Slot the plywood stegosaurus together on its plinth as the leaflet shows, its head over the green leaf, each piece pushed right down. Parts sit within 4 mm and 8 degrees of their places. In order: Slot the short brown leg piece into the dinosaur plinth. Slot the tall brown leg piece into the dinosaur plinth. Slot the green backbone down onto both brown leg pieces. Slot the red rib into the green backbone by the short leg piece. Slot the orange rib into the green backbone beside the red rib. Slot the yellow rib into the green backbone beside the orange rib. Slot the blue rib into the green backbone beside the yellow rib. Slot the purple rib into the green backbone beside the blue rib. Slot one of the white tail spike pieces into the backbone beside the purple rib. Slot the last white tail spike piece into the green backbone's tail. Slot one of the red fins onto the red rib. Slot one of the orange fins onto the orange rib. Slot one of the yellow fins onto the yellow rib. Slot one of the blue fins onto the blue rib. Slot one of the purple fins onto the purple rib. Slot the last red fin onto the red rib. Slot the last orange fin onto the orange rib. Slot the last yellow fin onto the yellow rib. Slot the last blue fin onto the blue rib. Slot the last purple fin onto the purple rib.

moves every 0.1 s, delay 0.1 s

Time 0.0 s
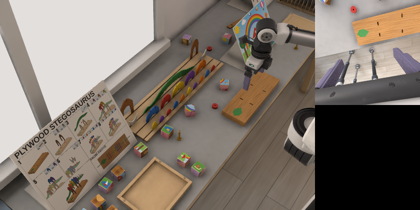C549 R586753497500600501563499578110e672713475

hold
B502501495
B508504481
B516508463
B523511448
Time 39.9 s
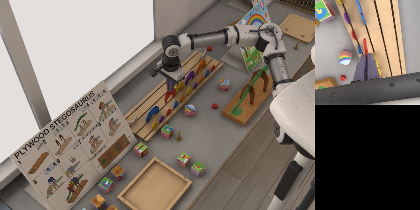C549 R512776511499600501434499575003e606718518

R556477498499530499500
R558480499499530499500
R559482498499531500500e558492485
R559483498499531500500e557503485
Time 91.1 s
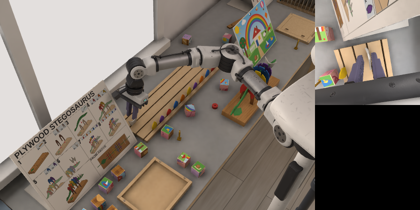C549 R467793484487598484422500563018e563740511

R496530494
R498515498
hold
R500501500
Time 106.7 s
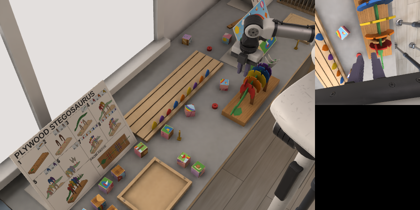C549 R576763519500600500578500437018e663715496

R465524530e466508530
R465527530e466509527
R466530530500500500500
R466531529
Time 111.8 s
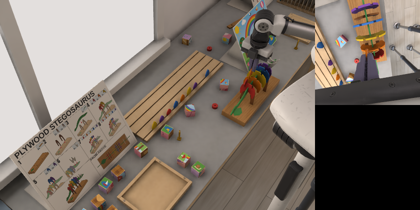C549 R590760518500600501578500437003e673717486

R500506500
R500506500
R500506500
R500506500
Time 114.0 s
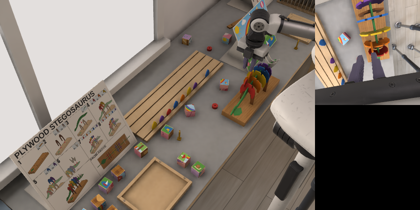C549 R580759520500600501578500437018e663713495

R447527507
R448530507500500500500e455504531
R448531507e454506528
R449532507e453511526
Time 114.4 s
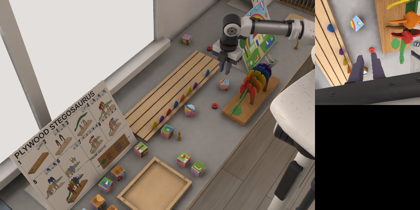C549 R555771523501600500578499437018e643714509

R450533507e453514523
R450535507e453516520
R457532506e458517516
R467527505e468515511
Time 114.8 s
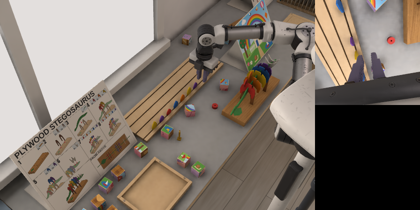C549 R536784526501600500578499437018e624721517

R480518503
R492508501
hold
R500500500
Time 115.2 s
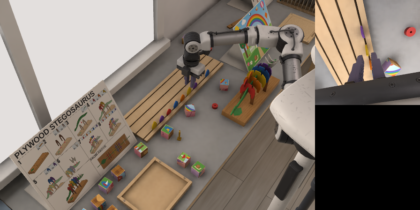C549 R529790527501600500578499437018e619723519

hold
R500506500
R500516501500500501500
R500519501
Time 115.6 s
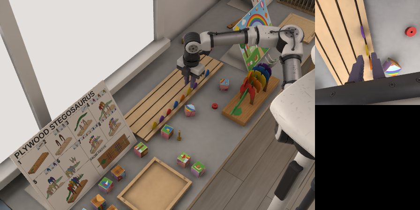C549 R529793527500600501578500437018e619725519

R500514500
R500507500
hold
hold
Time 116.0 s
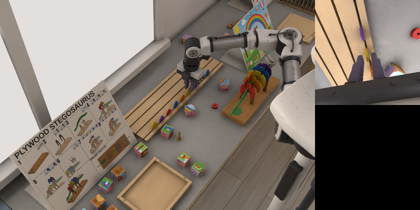C549 R529797527500600501578500437018e619727520

R500500500500499500482
hold
hold
hold
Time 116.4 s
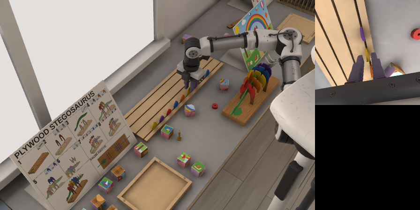C549 R529797527500600501579500438018e619728520

hold
hold
hold
hold
R500489500
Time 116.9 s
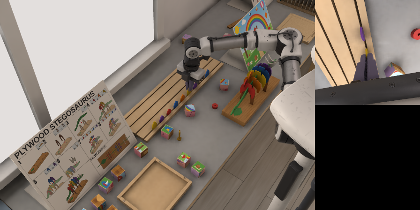C549 R529797527500600501578500438003e619728520

R502477500e503486496
R514465500e514478492
R527458501
R537458502
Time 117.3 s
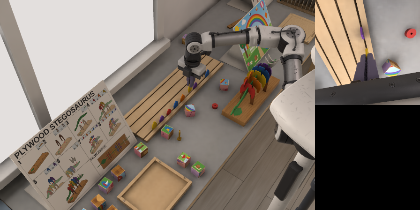C549 R533786527500600501578501438003e625720517

R543464502
R547470503
R550472504e543488478
R551474503e542489475
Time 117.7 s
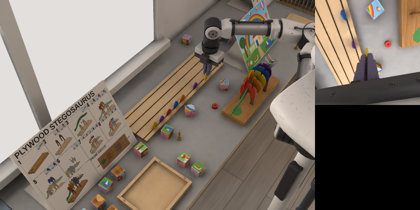C549 R551771528499600501578501438003e643715509

R551475502
R551476501
R551476499
R552478496500501499500
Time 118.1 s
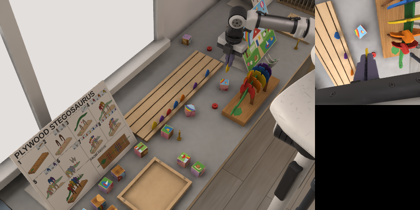C549 R574760529499600501579501438003e661713497

R550481493e535499467
R541492492e528502472
R529502492e521506480
R515505495e511506490
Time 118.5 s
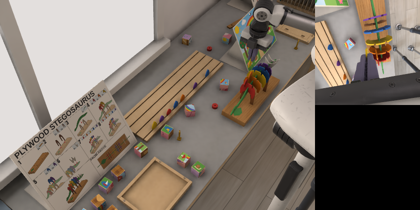C549 R593754525500600501578501437003e673714485

Re503501497
hold
hold
hold
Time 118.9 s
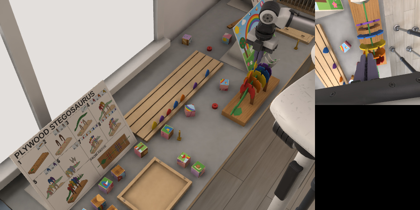C549 R595755525501600501578500437003e674715484

R500503500
R500505500
R500506500499500500500
R500506500
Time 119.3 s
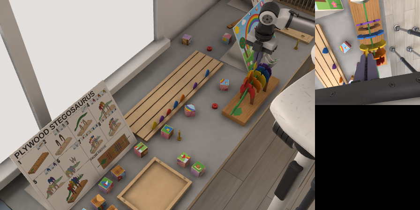C549 R595757525500600500578500437003e674716484

R500506500
R500506500
R500506500
R500506500
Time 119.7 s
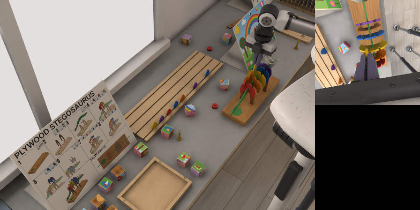C549 R595759525501600500578499437003e674717485

R500505500
R500505500
R500506500
R500505500
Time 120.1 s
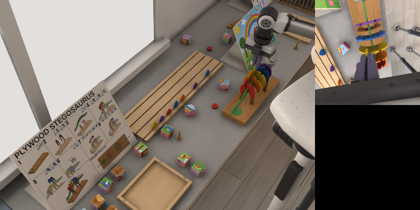C549 R595762525501600500578499437003e675718485

hold
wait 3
R500500500500500500515
hold
hold
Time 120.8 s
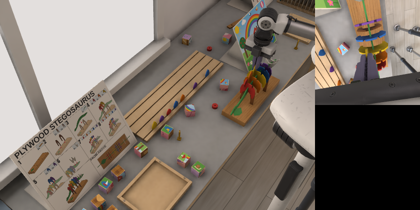C549 R595762525501600500578500437003e675718485

hold
hold
hold
hold
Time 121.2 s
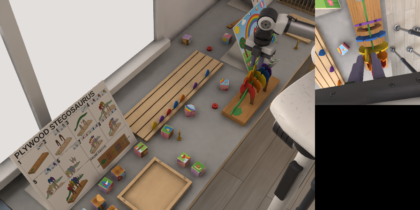C549 R595762525501600500578500437018e675718485

R500492500
R500481501
R489476508e487485507
R474480518e474483520
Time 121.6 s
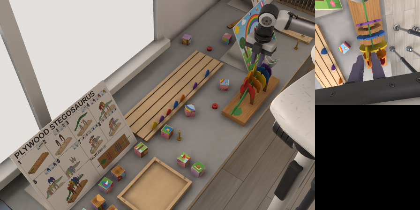C549 R594756526500600500578500437018e673715486

R464498526e468491529
R461519528e467503533
R461533528e468511533
R460537528501500501500e467514531
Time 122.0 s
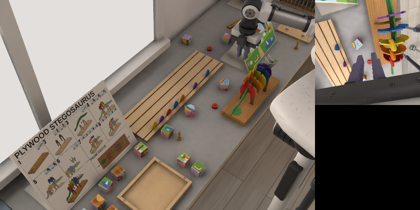C549 R578761537501600499578499437018e658715499

R461538527e467515528
R462539527
R463540527
R463541526
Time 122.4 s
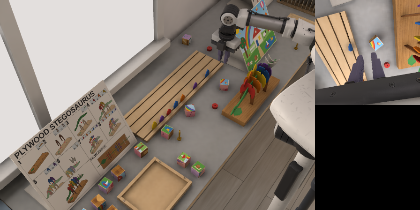C549 R561777549500600500578500437018e643722511

R471538520
R480533513e482516510
R490522507
hold
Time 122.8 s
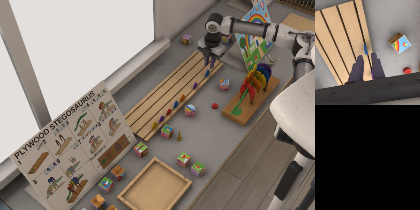C549 R552790555500600500578500437018e634729517

R500502501
hold
hold
R500508500
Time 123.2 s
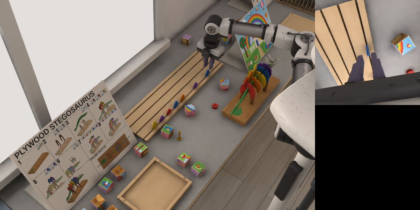C549 R552791556500600500578500437018e634730517

R500517499
R500519499
R500513500
R500506500
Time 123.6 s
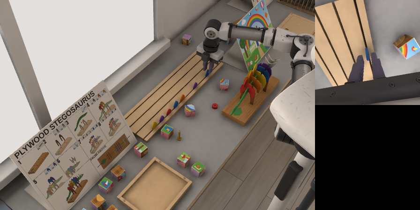C549 R552797556500600500578500437018e634733517

hold
R500500500500500500482
hold
hold
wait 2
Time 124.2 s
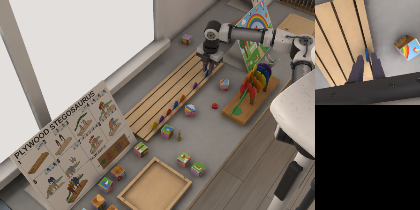C549 R552798555500600500578500437007e634734517

hold
hold
hold
R500490500
R502477499e502486497
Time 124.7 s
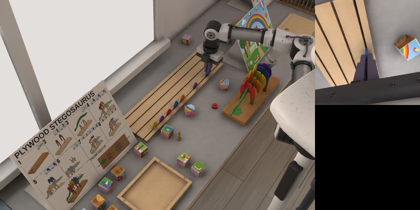C549 R552797555500600500578500437003e634733517

R512462495e511477492
R522452489e521474487
R533453484e531475481
R540458480
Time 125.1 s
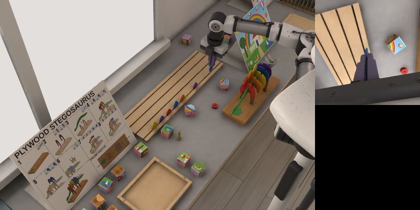C549 R558780552499600501578501437003e643723512

R544462478
R545464477
R546467477e537485468
R547468477
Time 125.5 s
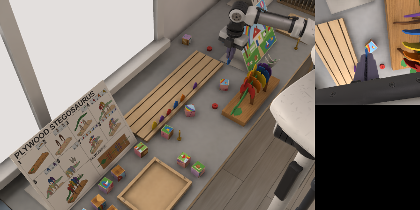C549 R577764543499600501578501437003e659716499

R548469476
R546474477
R535492483
R522509489e517505483
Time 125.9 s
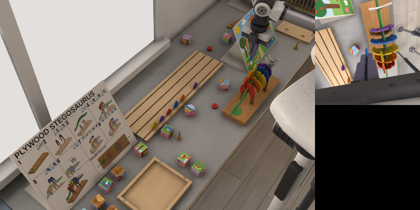C549 R596753533500600501578501437003e673715485

R510511495
hold
R500501500
hold
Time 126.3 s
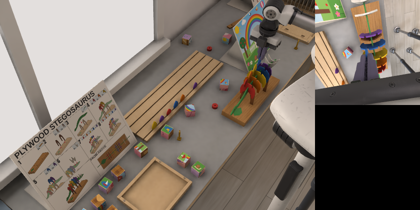C549 R600756531500600500578500437003e675716483

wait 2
R501501500
R501504500
R500505500
R500506500
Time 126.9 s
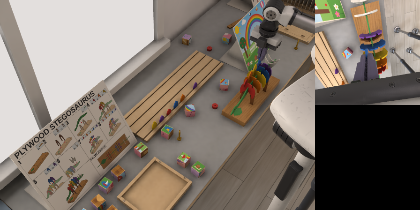C549 R600757531500600500578500437003e675716483

R500506500
R500506500
R500506500
R500506500
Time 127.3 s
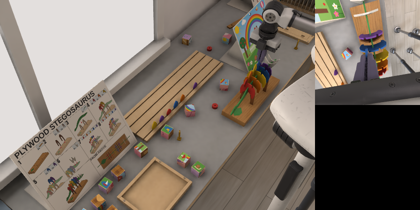C549 R600760531500600500578500437003e676718483

R500505500
R500505500
R500506500
R500506500
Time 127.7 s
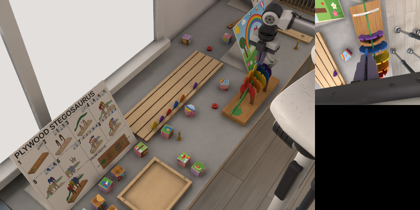C549 R600762531500600500578500437003e676719484

R500504500
R500502500
hold
hold
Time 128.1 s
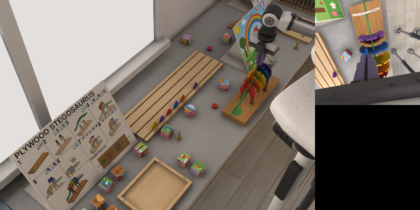C549 R600763531500600500578500437003e676720484

hold
R500500500500500500515
hold
hold
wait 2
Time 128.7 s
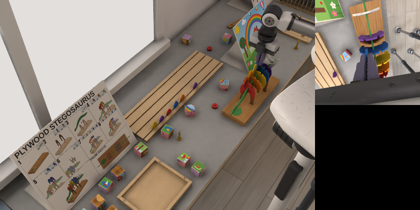C549 R600763531500600500578500437018e676720484

hold
R500498500
R500487500
R496479502
